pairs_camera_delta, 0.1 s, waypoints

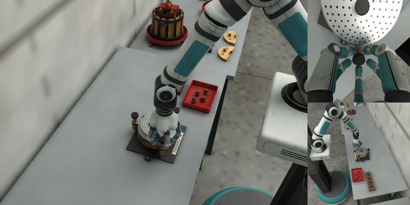R 35 136 1152, -1 72 69, 76 46 -47, 38, tips 0 -26 146, 26 -8 146, 16 22 146, -16 22 146, -25 -8 147. Base. Camera 1010, 2 -72 -69

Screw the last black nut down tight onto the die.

position x=+0 y=-1 z=-1 rotation rx=+0.4 ry=-17.1 rz=-16.5 grip=-8 thumb thumb_x=+0 thumb_y=+5 thumb_z=-2 index index_x=-7 index_y=+2 index_z=-2 middle middle_x=-4 middle_y=-6 middle_z=-2 ring ring_x=+4 ring_y=-6 ring_z=-2 little little_x=+7 little_y=+1 little_z=-3 | base forward=+0 left=+0 turn_left=+0.0
